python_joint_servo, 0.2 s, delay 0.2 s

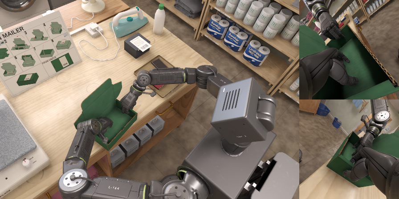R joints 58 33 -73 82 99 -57 -58, 509 -47 897, 2 11 -99, -3 99 11, 5, tips 12 24 104, 15 39 100, 5 43 57, -9 36 46, -19 36 43. L joints 77 38 -106 85 109 -35 -46, 518 89 875, 1 0 -100, -21 98 -1, 33, tips 11 -8 104, 12 -70 105, 6 -37 62, -8 -34 55, -18 -33 49. Torso joints 777. Base. Camera 80 405 1945, 32 -46 -83, -74 -66 9
right.servo_j([1.012, 0.568, -1.271, 1.427, 1.724, -0.988, -1.011])
right.gripper.move(0.005)
right.move_thumb(0.012, 0.024, 0.104)
right.move_index(0.015, 0.039, 0.100)
right.move_middle(0.005, 0.043, 0.057)
right.move_ring(-0.009, 0.036, 0.046)
right.move_little(-0.019, 0.036, 0.043)
left.servo_j([1.347, 0.655, -1.843, 1.485, 1.904, -0.610, -0.798])
left.gripper.move(0.033)
left.move_thumb(0.011, -0.008, 0.104)
left.move_index(0.012, -0.070, 0.105)
left.move_middle(0.006, -0.037, 0.062)
left.move_ring(-0.008, -0.034, 0.055)
left.move_little(-0.018, -0.033, 0.049)
torso.move(0.777)
base.move(0.000, 0.000, 0.000)

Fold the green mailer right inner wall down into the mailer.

right.servo_j([0.997, 0.560, -1.263, 1.403, 1.747, -0.992, -1.034])
right.gripper.move(0.000)
right.move_index(0.015, 0.039, 0.101)
right.move_middle(0.005, 0.043, 0.058)
right.move_ring(-0.009, 0.036, 0.047)
left.servo_j([1.404, 0.689, -1.840, 1.555, 1.892, -0.646, -0.738])
left.gripper.move(0.047)
left.move_thumb(0.013, 0.003, 0.104)
left.move_index(0.013, -0.082, 0.105)
left.move_little(-0.018, -0.033, 0.050)
torso.move(0.775)
